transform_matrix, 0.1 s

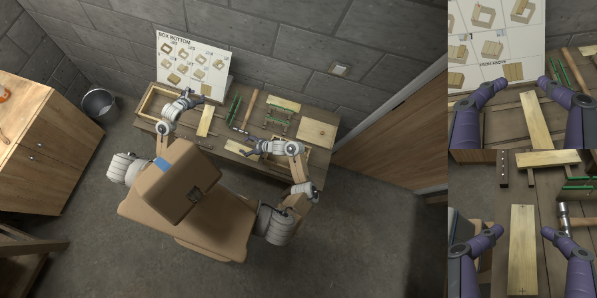R 396 -69 113, 6 71 -71, 100 -9 0, 50, tips 0 -34 147, 0 33 147. L 518 232 269, 81 -11 -57, -13 -99 0, 39, tips 0 28 146, 0 -28 147. Base. Camera -51 -130 1385, 29 12 -95, 34 -94 -1
right matrix: 0.064 0.996 0.062 0.396 0.702 -0.089 0.706 -0.069 0.709 -0.002 -0.705 0.113; gripper: 0.050; thumb: 0.000 -0.034 0.147; index: 0.000 0.033 0.147
left matrix: 0.566 -0.132 0.814 0.518 -0.074 -0.991 -0.110 0.232 0.821 0.002 -0.571 0.269; gripper: 0.039; thumb: 0.000 0.028 0.146; index: 0.000 -0.028 0.147
base: 0.000 0.000 0.000

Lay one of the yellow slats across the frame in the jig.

right matrix: 0.064 0.996 0.063 0.396 0.704 -0.090 0.705 -0.069 0.707 0.000 -0.707 0.097; gripper: 0.071; thumb: 0.000 -0.044 0.146; index: 0.000 0.044 0.147
left thumb: 0.000 0.029 0.147
